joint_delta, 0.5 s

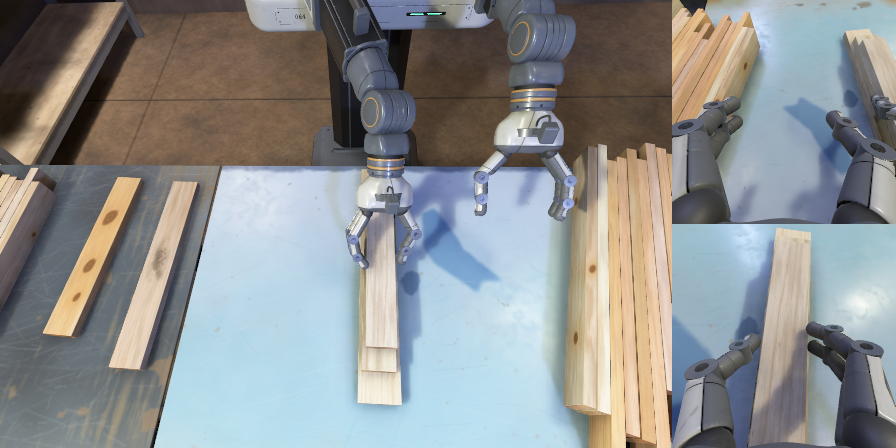R joints -21 80 114 -22 -42 114, 706 18 55, 67 0 -74, 11 -99 10, 51, tips 0 -35 145, 12 32 146, -12 34 146. L joints 8 87 9 9 -41 70, 653 231 138, 73 0 -68, -9 -99 -10, 95, tips 0 57 146, 12 -55 147, -12 -55 146. Torso joints 669. Camera 961 -24 637, -48 -6 -87, -4 100 -5

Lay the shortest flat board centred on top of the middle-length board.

R506563477527443461525t500488500i500515500m500512500 L500500500500500500501t500500500i500500500m500500501
